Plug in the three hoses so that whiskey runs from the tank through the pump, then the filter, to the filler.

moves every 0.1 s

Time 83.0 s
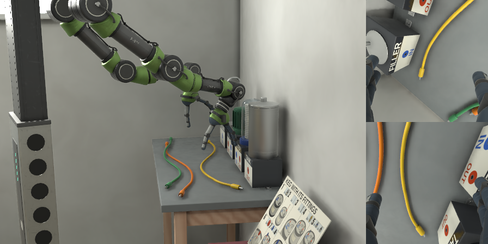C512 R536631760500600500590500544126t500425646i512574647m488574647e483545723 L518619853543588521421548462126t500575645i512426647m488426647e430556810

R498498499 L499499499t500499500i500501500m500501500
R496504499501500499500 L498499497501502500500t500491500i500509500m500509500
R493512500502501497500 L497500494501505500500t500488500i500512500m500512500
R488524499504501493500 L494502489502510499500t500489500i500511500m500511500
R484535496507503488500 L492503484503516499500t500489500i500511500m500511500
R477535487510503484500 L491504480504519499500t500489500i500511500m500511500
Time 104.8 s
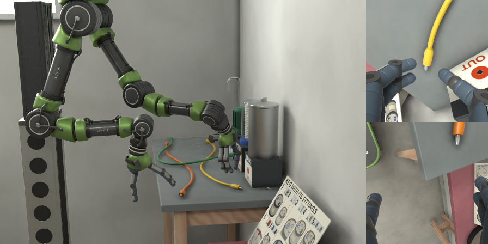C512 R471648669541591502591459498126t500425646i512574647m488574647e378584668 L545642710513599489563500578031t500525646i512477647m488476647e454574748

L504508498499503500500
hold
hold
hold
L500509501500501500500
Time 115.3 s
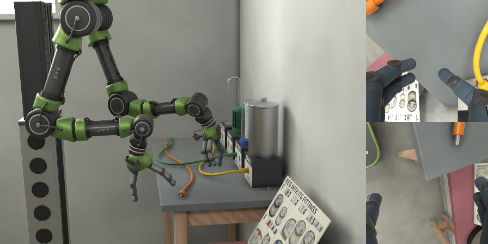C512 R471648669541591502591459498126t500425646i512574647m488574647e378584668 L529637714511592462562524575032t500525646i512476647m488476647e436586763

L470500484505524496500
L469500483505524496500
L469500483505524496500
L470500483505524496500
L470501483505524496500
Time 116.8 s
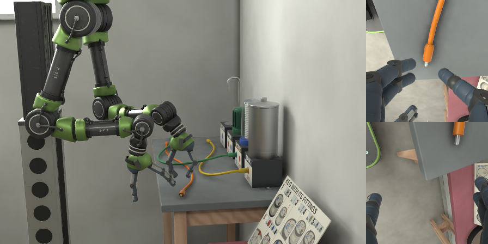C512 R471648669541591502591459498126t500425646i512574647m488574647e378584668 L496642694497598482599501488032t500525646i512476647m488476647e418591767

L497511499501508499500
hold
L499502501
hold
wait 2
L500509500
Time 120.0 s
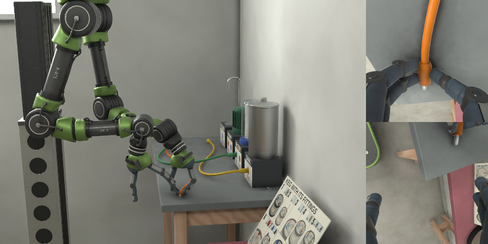C512 R471648669541591502591459498126t500425646i512574647m488574647e378584668 L496658694497598483599500483011t500511644i512482646m488484647e419590766

L501489501500499500500t500474485
L504482502500495500500t500476487i500524490m500525489
L509479503500489500500t500481491i500520492m500520491
L513482504500483499500t500482492m500519492
L517486505500478499500t500482491i500519492
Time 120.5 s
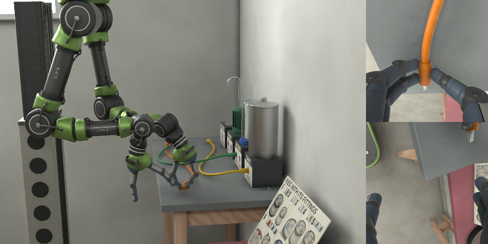C512 R471648669541591502591459498126t500425646i512574647m488574647e378584668 L499653695498598482600500492012t500512644i512482646m488484647e420590765

L518489506500476500500
L519491506500475500500
L520491506500475500500
L520491506501475500500
L519491506501475499500
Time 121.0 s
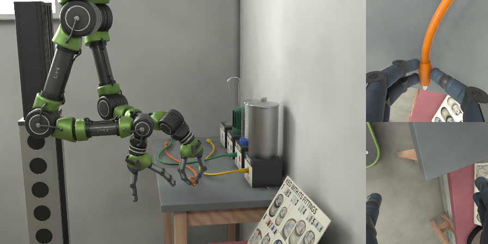C512 R471648669541591502591459498126t500425646i512574647m488574647e378584668 L508648697505598483595500530012t500512644i512482646m488484647e425589761

L519491506501475499500
L519491506500475499500
L519491506500475500500
L519491506500476500500
L519491507500476500500
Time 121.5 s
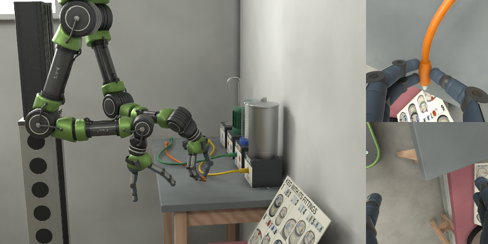C512 R471648669541591502591459498126t500425646i512574647m488574647e378584668 L516645700511598486580500561012t500512644i512482646m488484647e431586755

L519491508500475500500
L520491509500475500500
L520491510501475500500
L519491512501475500500
L519491515501475500500
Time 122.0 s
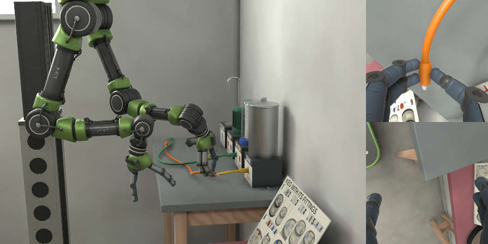C512 R472648669541591502591459498126t500425646i512574647m488574647e378584668 L524642703514598490557500582012t500512644i512482646m488484647e440582750

L520491518500475500500
L520492523500476500500
L520492530500476500500
L519493540500477500500
L517495553500480500500t500482492i500520492m500520491
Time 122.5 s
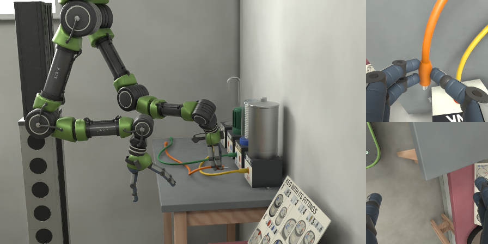C512 R471648669541591502591459498126t500425646i512574647m488574647e378584668 L533639715517598496523500597012t500512644i512482646m488484647e448578749

L514496562500485499500
L510498569500490499500
L507500571500494500500
L506501571500495500500
L505501571501496500500
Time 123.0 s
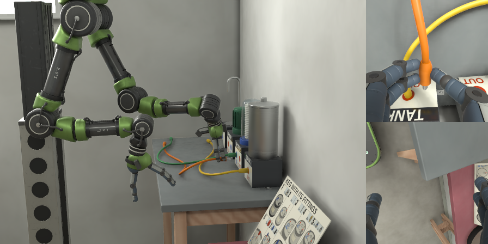C512 R471648669541591502591459498126t500425646i512574647m488574647e378584668 L536639740517598498511501599012t500512645i512483646m488484647e446582760

L505501571501496500500
L506506565501494500500
L507516556500489500500
L507523540500486499500
L507524523500487499500
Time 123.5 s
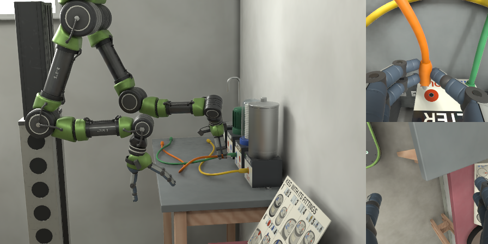C512 R471648670541591502591459498126t500425646i512574647m488574647e378584668 L539644765518598500497500600012t500512645i512483646m488484647e445583768

L504519510501490499500
L502511504
L500504501500497500500
hold
hold
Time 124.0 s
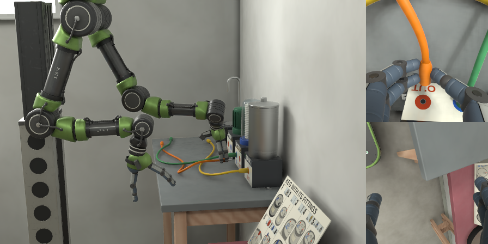C512 R471648669541591502591459498126t500425646i512574647m488574647e378584668 L540648767518598502490500600012t500512645i512483646m488484647e448582768

hold
L505499502500502500500
L511499502500504501500
L516498503500506502500
L518498503500506502500
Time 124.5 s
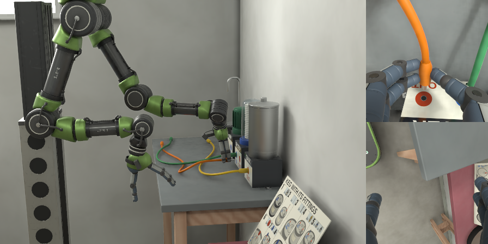C512 R471648669541591502591459498126t500425646i512574647m488574647e378584668 L544648768516599501495500600012t500512645i512483646m488484647e451580768

L518498502
L515499502
L513499502
L510499502
L506499501
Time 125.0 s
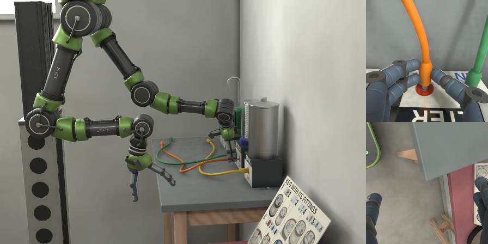C512 R471648669541591502591459498126t500425646i512574647m488574647e378584668 L549648768515599500497500600012t500512645i512483646m488484647e458576767

hold
Li500521490m500521490
Lt500478489i500523489m500523489
Lt500476487i500526488m500525488
Lt500474486i500526487m500526487
L503499501
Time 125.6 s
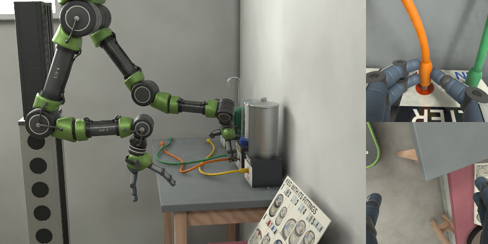C512 R471648669541591502591459498126t500425646i512574647m488574647e378584668 L550648768515599500497500600011t500512645i512483646m488485646e459576767

L506500501
L509500501
L512499501
L513500502
L514499502
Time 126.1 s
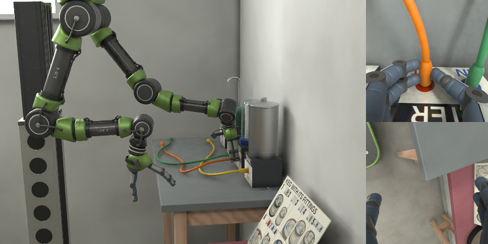C512 R471648669541591502591459498126t500425646i512574647m488574647e378584668 L552648769515599500497500600011t500512645i512483646m488485646e462573767

L514499502
Lt500472483i500524489m500524489
hold
hold
L507499501
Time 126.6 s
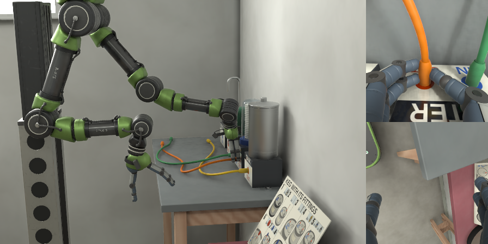C512 R471648669541591502591459498126t500425646i512574647m488574647e378584668 L553648769514599500497500600011t500511644i512482646m488484646e464572767

L503499500
L500499500
L498499500
L497499500
hold
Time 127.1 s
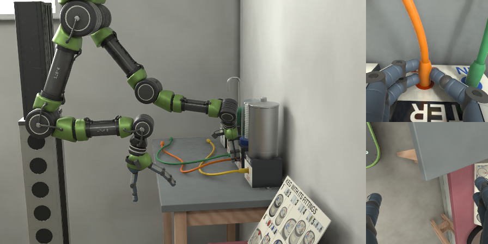C512 R472648669541591502591459498126t500425646i512574647m488574647e379584668 L553648769515599500497500600011t500511644i512482646m488484646e462573767

hold
hold
Lt500477488i500521492m500521492
Lt500481490i500518493m500518493
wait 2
R501498503500497499500t500508500i500492500m500492500 L499499500t500490496i500510497m500510497
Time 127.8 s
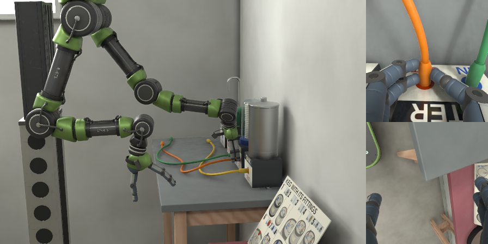C512 R472648669541591502591459498126t500425646i512573647m488573647e378584668 L553648769516599500497500600012t500512644i512482647m488484647e462574767

R505497505500493499500t500512500i500488500m500488500 L499499501t500499500i500500501m500500501
R510494510500487497500t500511500i500489500m500489500 Lt500501500i500498500m500498500
R515493514499482496500t500510499i500490499m500490499 Lt500502500i500497500m500497500
R518492518499478496500t500511500i500489500m500489500 Lt500503499i500497499m500497499
R520492519499476495500t500511500i500489500m500489500 L499498500t500510500i500493499m500493499
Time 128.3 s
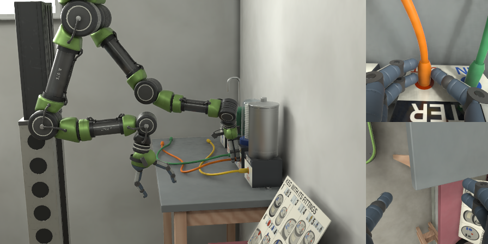C512 R476646674543590509589456514098t500441646i512557647m488557647e381585665 L553648769516599500497500600018t500514644i512479647m488481647e462574767

R520492521500475495500t500512500i500488500m500488500 L497493500t500519501i500486500m500484500
R520492521500475495500t500511500i500489500m500489500 L493486500t500522501i500483500m500483500
R521492522500475495500t500511500i500489500m500489500 L484479499i500489500
R521493523499476495500t500511500i500488500m500488500 L475474498
R521493524499476495500t500511500i500488500m500488500 L462472497
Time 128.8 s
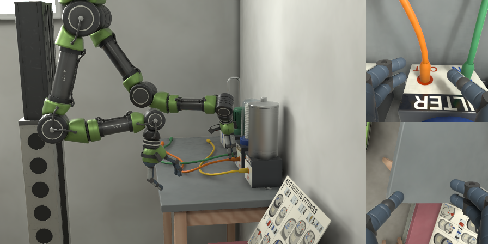C512 R485643684543587526573450546061t500460646i512538647m488538647e388587663 L548641768516599500497500600058t500538645i512463647m488463647e456577768

R521493525499475494500t500512500i500488500m500488500 L452473497
R521493525499475494500i500493500m500493500 L447475497
R521493525499475494500t500509498i500493499m500493499 L449477497
R521493526499475494500t500503500i500497500m500497500 L457481497
R521494526498476494500t500508498i500493499m500493499 L467486498
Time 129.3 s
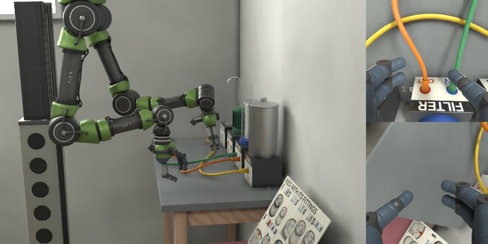C512 R494640694539584539549446568039t500472645i512528647m488528647e397590663 L529632767516599500497500600059t500538645i512463647m488463646e439586770

R521494527498476494500t500518494i500486496m500486496 L471493500498500500500
R520494527498476495500t500504499i500496499m500496499 L470500503497499500500
R519493527498475495500t500495502i500503501m500503501 L458507507494499499500
R519493527498475494500 L446511510491499498500
R518493528497475494500 L435513511489499498500
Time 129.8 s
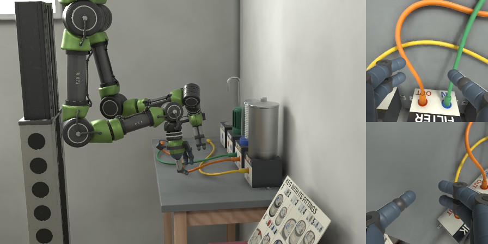C512 R501638704530582548522445581032t500475645i512524646m488524646e407591664 L516633768517598495496506600059t500538645i512463647m488462646e424590773

R518494528497476494500 L429512512488500497500
R518494528497476494500 L427512511488499497500
R518494528497476494500 L426511511488499498500
R518494528497476494500 L426511510488498498500
R517495528496476494500 L426511509488498499500
